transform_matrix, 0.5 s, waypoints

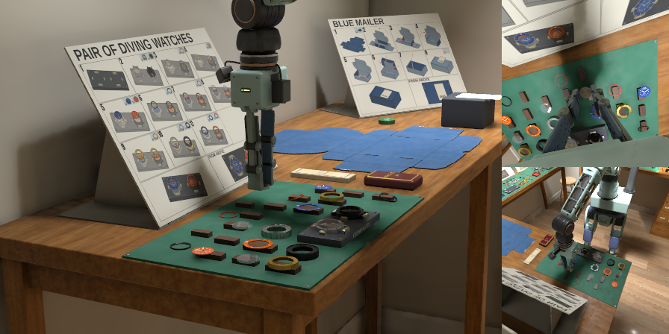R 622 -46 60, 0 0 -100, -9 -100 0, 26. Base. Camera 89 1231 399, 39 -89 -23, -92 -39 -2
matrix: 0.996 -0.090 0.004 0.622 -0.090 -0.996 0.000 -0.046 0.004 0.000 -1.000 0.060; gripper: 0.026
base: 0.000 0.000 0.000

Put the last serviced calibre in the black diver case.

matrix: 0.996 -0.089 -0.005 0.504 -0.089 -0.996 -0.001 -0.024 -0.005 0.001 -1.000 0.062; gripper: 0.022
